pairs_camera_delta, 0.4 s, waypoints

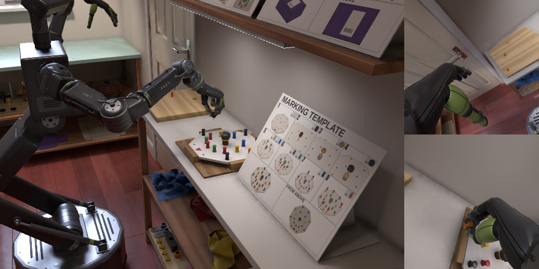R 42 -82 1576, 7 89 44, 96 -19 22, 0, tips 15 40 123, 25 59 126, 6 51 124, -10 43 56, -22 42 51. L -446 -490 1853, 0 91 42, -92 16 -35, 96, tips 15 12 123, 21 -106 124, 4 -106 125, -13 -107 122, -28 -104 102. Base. Camera 685, 0 -91 -42

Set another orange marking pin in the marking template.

R: position x=+38 y=+32 z=-31 rotation rx=-0.3 ry=+3.4 rz=+1.4 grip=-1 thumb thumb_x=+3 thumb_y=+10 thumb_z=-3 index index_x=-3 index_y=-12 index_z=-5 middle middle_x=+0 middle_y=+3 middle_z=+1 ring ring_x=+0 ring_y=+0 ring_z=+0 little little_x=+0 little_y=+0 little_z=+0 | L: position x=+0 y=+0 z=+0 rotation rx=-0.1 ry=+0.0 rz=+0.0 | base forward=+0 left=+0 turn_left=+0.0
